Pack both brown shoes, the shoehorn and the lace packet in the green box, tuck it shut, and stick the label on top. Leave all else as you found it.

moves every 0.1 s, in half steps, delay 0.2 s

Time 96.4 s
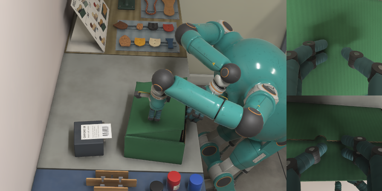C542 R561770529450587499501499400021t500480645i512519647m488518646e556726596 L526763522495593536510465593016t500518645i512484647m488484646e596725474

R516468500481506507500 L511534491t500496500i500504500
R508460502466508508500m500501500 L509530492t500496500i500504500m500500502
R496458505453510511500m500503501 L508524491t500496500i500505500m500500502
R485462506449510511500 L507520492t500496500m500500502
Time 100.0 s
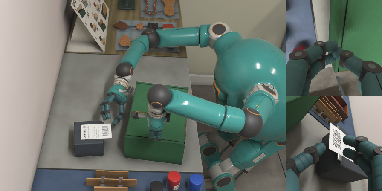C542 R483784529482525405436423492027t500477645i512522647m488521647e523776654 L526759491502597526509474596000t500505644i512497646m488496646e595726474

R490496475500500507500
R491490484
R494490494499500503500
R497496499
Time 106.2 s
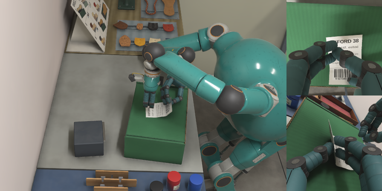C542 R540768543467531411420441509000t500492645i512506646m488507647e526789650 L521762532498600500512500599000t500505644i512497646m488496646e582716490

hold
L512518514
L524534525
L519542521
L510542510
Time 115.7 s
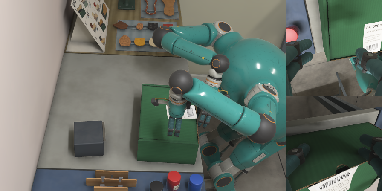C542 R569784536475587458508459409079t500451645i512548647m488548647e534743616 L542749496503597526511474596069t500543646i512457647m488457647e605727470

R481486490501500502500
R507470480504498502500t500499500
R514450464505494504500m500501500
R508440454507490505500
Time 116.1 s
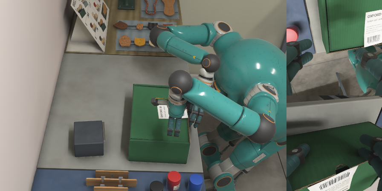C542 R563782535474587459509459409080t500451645i512548647m488547647e534742616 L542749496503597526511474596069t500543646i512457647m488457647e605727470

R498448460506490503500e529462474
R491462473504494502500
R492480486
hold
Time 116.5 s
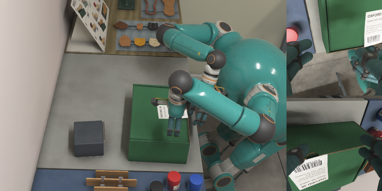C542 R564771526474589461516464408080t500451645i512548647m488548647e540734610 L542749496503597526511474596069t500543646i512457647m488457647e605727470

hold
hold
R492502498
R487502498
R490500499
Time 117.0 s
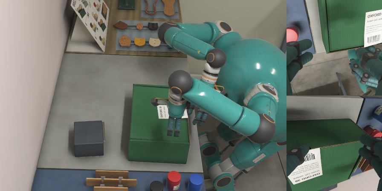C542 R564769525474588461516464408080t500451645i512548647m488548647e540734610 L542749496503597526511474596069t500543646i512457647m488457647e605727470

R493500500
hold
hold
R496496500 Lt500496500i500504500m500504500
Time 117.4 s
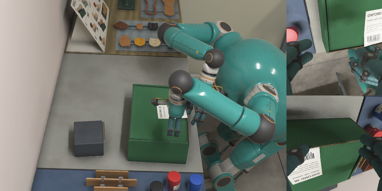C542 R563770525474589461516464408080t500451645i512548647m488548647e540735610 L542749496503597526511474596069t500543646i512457647m488457647e605727470

R497492499 Lt500495500i500505500m500505500
Li500505500m500505500
R497498499 Lt500495500i500505500m500505500
Lt500495500i500505500m500505500
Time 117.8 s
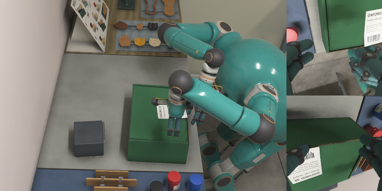C542 R562769525474589461516464408080t500451645i512548647m488548647e540734610 L542749496503597526511474596064t500541646i512460647m488459647e605727470

Rt500500501 Lt500495500i500505500m500505500
Lt500495500i500505500m500505500
Lt500494500i500505500m500505500
Rt500501500 Lt500494500i500505500m500505500
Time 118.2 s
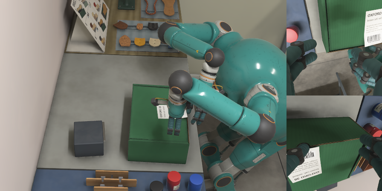C542 R562768525474589461516464408080t500451646i512548647m488548647e540734610 L542749496503597526511474596052t500535646i512466647m488466647e605727470

Lt500494500i500505500m500505500
Lt500494500i500505500m500505500
Lt500494500i500505500m500505500
Lt500494500i500505500m500505500
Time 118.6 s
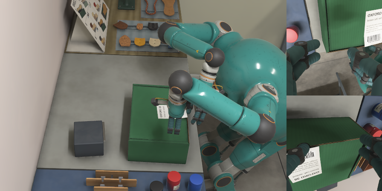C542 R562768525474589461516464408080t500451646i512548647m488548647e540734610 L542749496503597526511474596040t500528646i512471647m488471647e605727470

Lt500494500i500505500m500505500
Lt500494500i500505500m500505500
Rt500501499 Lt500494500i500505500m500505500
Lt500494500i500505500m500505500
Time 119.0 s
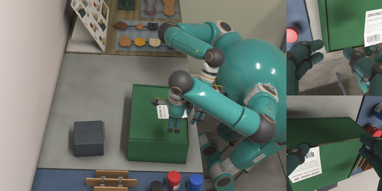C542 R562768525474589461516464408080t500451646i512548647m488548647e540734610 L542749496503597526511474596029t500522646i512476647m488476647e605727470

Lt500494500i500505500m500505500
Lt500494500i500505500m500505500
Lt500494500i500505500m500505500
Lt500494500i500505500m500505500
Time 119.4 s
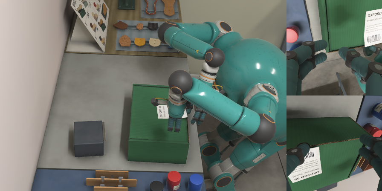C542 R562768525474589461516464408080t500451645i512548647m488548647e540734610 L542749496503597526511474596015t500514646i512482647m488482647e605727470

Rt500500501 Lt500494500i500505500m500505500
Li500505500m500505500
R501500502 Li500505500m500505500
R505500504498504497500 Li500505500m500505500
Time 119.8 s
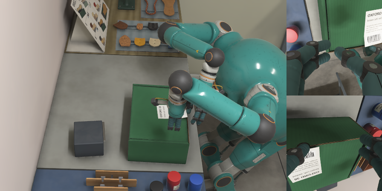C542 R562768525474589461516464408080t500451645i512548647m488548647e540734610 L542749496503597526511474596002t500507646i512488647m488488647e605727470

R507498512494510494500 Li500505500m500505500
R501494522489520488500 Lt500499499i500501499m500501499
R489488534485532481500 Lt500492496i500506497m500506497
R474484552479548468500 Lt500484491i500512494m500511494
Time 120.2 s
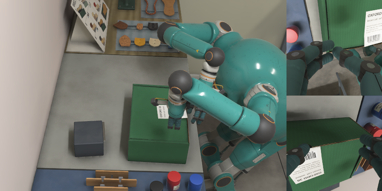C542 R563768527475588460509461408080t500451646i512548647m488548647e538735613 L542749496503597526511474596000t500506646i512493647m488493647e605727470

R464482565474560459500 L499502510498500501500t500477486i500518491m500517491
R456488572471566454500 L499510535494498501500t500482489i500514493m500514493
R453494575472570451500e459536597 L500520564489496502500t500490494i500508496m500508496
R451498575473570449500e465542603 L498528593485494502500t500496498i500503499m500503499
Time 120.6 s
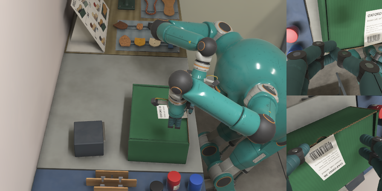C542 R557765538480586453464449422080t500451646i512548647m488548647e529740628 L542749497502597525511475596000t500500643i512496645m488496645e605727470

R448504574475566448500e472548604 L498534609483494503500t500502501i500498501m500498501
R446512575478564446500 L499540614483494503500
R448518569479560447500 L500542613483494503500t500501500
R459530556484550456500 L501548610485494502500e447474544
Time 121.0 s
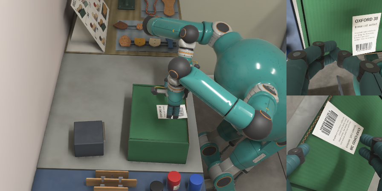C542 R547764553487583445419459458080t500451646i512548647m488548647e524747645 L541755515500599515508485599000t500502644i512495646m488495645e601724472

R470540540489536469500 L501556598488494503500
R485536518494518482500 L501558566490496503500
R495528503499506494500 L500554532
L500540512500498500500
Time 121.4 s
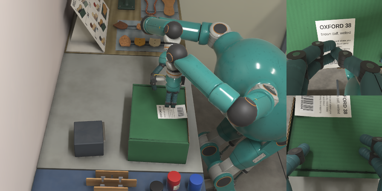C542 R538771566492578439401488497080t500451646i512548647m488548647e523761665 L541767540498600501503499600000t500503644i512494646m488494646e587719482

R500514500 L499526503
Rm500499500 L497514499500500500500
Rt500499500 Lt500494497i500505498m500505498
Lt500485492i500512495m500512495
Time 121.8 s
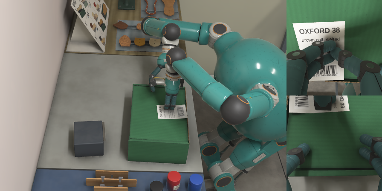C542 R538772566492578438401489499080t500452646i512548647m488549646e523762666 L541774543497600500502500600000t500503644i512494645m488494646e586721483

Lt500479487i500517492m500517492
L504508500m500516492
Rm500498501 L521508504
L539506508
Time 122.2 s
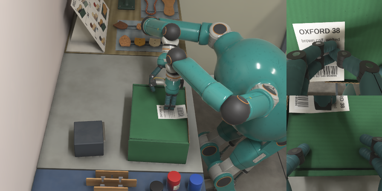C542 R537772566492578438401489499080t500451645i512548647m488549646e523762666 L541774543497600500502500600000t500499643i512496644m488496645e586721483

L548504507
L547502501
L536500482
L521500460
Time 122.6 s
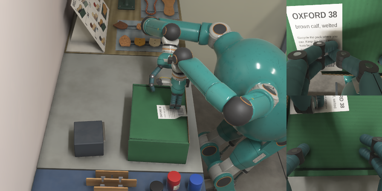C542 R537772566492578438401489499080t500451645i512548647m488548646e523762666 L549775544497600500502500600000t500499642i512497644m488497644e589721480

L509500448
L495500452
L476502466
L459506477t500483489m500512494
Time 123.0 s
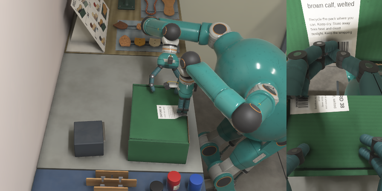C542 R537772566492578438401489499080t500451645i512548647m488548646e523762666 L554775536497600500502500600000t500499642i512497645m488497644e597724474

Rm500498501 L451510487t500487492i500510495m500508496
L448510493t500482489i500514493m500512494
L449506495
L450504497
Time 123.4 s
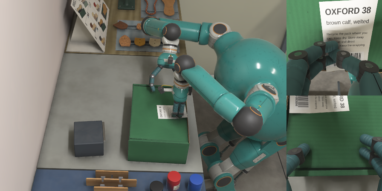C542 R537772566492578438401489499080t500451645i512548647m488548647e523762666 L545774532498600500502500600000t500500643i512498644m488498644e593725476

L450506501
L457506513
L472506532
Rt500499501 L485508546
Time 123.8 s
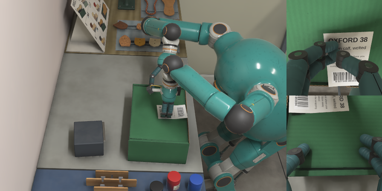C542 R537772566492578438401489499080t500451645i512548647m488548647e523762666 L536774532498600500502500600000t500499642i512498644m488498644e588725478

L491508552t500483490i500515493m500513493
Rm500497500 L495498540t500484489
R499514498 L500472516t500483489i500514493m500514493e499480514
Rt500499500 L508442486t500484489
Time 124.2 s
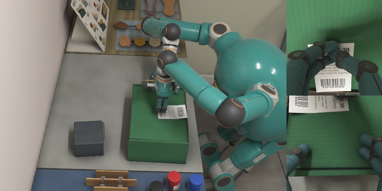C542 R537772566492578438401489499080t500451646i512548647m488548647e523762666 L533774540497600500502501600000t500498642i512497645m488497645e581724485

L522426450
L529430430
Rm500498500 L527446434t500487491i500512494m500511494
L519466452t500493495i500506497m500506497
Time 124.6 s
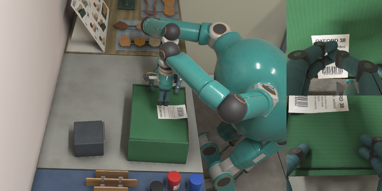C542 R537772566492578438401489499080t500450646i512548647m488548647e523762666 L536761535497600500502500600000t500498642i512497645m488497645e588720481

Rt500499500m500498500 L509484476t500499498i500501499m500501499
Lt500504501i500497501m500496501
Lt500504501i500497501
Rm500499500 Lm500497501
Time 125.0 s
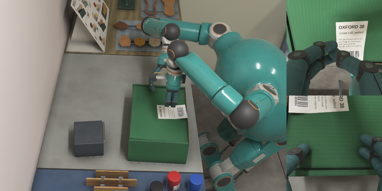C542 R537772566492578438401489499080t500451646i512548647m488548646e523762666 L540755526497600500502500600000t500500643i512496645m488496645e592721478

R502506496504498502500 L497500495i500498501
R509480488506488510500 L498494480504502500500
R521458472509474523500 L501488462509504499500i500498501
R542456448514456540500t500501500m500501500 L505484444512504497500
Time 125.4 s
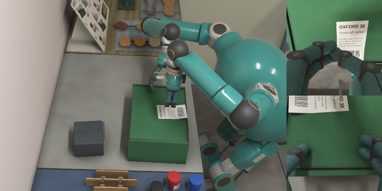C542 R538772566492579439401488497080t500451646i512548647m488547646e523760664 L540755526498600500502500600000t500502643i512495645m488494645e593721478

R557472430520442551500 L505482433516506495500e533512477
R562486423523434556500 L504484426519506496500
R560496424525432555500 L504486426517506497500
R556502424525430552500 L503490429517506497500m500500501
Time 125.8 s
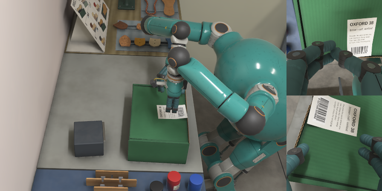C542 R546765556489582444412465467080t500450646i512548647m488548646e523750649 L540751515500600509506491599000t500503643i512494646m488493646e598723474

R551508424526428550500 L503492436515506498500m500501500
R547514425528428549500 L503496450511504498500m500501500
R541518428526432545500 L502500467508504498500
R532518443523444535500 L501500486i500501500
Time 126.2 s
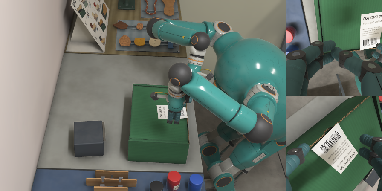C542 R559766537481587454469450419080t500451646i512548647m488548646e533738621 L541749499502597523510476597000t500503643i512494646m488493646e603728469

R519516457518456527500 L501500497500500500500t500500501
R504514475512472516500 Lm500501500
R496512486505484509500e508494491 L498500501t500499500
R496508493502492503500e503494498
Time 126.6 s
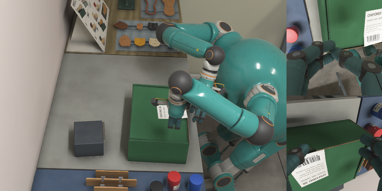C542 R565769526476588460514462408080t500451646i512548647m488548646e540736610 L542749496503597526511474596000t500504644i512494646m488493646e604728469

hold
Lt500499500m500502499
Li500501499
R498500501
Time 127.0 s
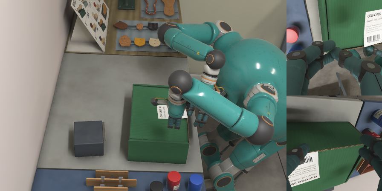C542 R564771524476589460520465409080t500451646i512548647m488548646e540735610 L542749496503597526511474596000t500503644i512494646m488493646e604728469

R494502501 Lt500499500m500501499
R489502502
hold
R496498500
R497496499
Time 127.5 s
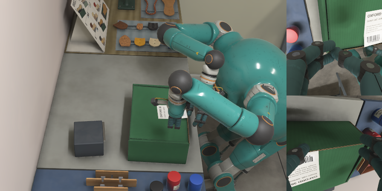C542 R563771525476589460520464409080t500451646i512548647m488548646e539735610 L542749496503597526511474596000t500503644i512494646m488493646e604728469

R497494499
Rt500499500
hold
hold
